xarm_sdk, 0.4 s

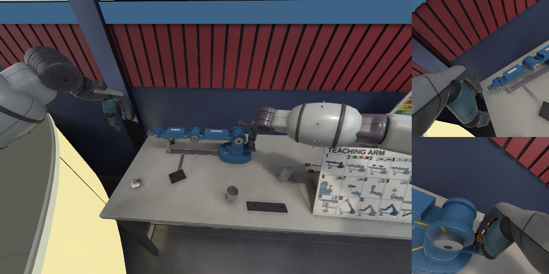R 799 -223 966, 3 1 -100, 96 -26 2, 24, tips 20 36 153, 30 81 154, 5 80 154. L 659 380 1173, 0 -1 -100, -100 0 0, 59, tips 22 -18 153, 30 -97 155, 6 -97 155. Base. Head 3 39. Camera 187 5 1481, 78 4 -63, 5 -100 0
right.set_servo_cartesian([799.2, -223.2, 965.5, 178.7, -0.7, 74.7])
right.set_gripper_position(173)
right.move_thumb(20.3, 35.6, 153.0)
right.move_index(30.0, 80.6, 154.1)
right.move_middle(5.4, 79.8, 154.1)
left.set_servo_cartesian([659.0, 380.1, 1173.4, -179.8, -0.4, -89.9])
left.set_gripper_position(418)
left.move_thumb(21.9, -18.1, 153.4)
left.move_index(29.5, -96.9, 154.9)
left.move_middle(5.7, -97.3, 154.5)
base.move(0.0, 0.0, 0.0)
head.move(3.0, 39.0)

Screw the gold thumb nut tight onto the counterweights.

right.set_servo_cartesian([797.8, -225.4, 964.9, 178.3, -0.1, 102.4])
right.set_gripper_position(167)
right.move_thumb(20.7, 36.4, 152.7)
right.move_index(29.9, 80.7, 154.1)
right.move_middle(5.4, 79.8, 154.0)
left.set_servo_cartesian([658.7, 379.6, 1173.5, -179.8, -0.3, -89.9])
left.move_thumb(21.9, -17.6, 153.4)
left.move_middle(5.8, -96.5, 154.5)
base.move(0.0, -0.2, 0.0)
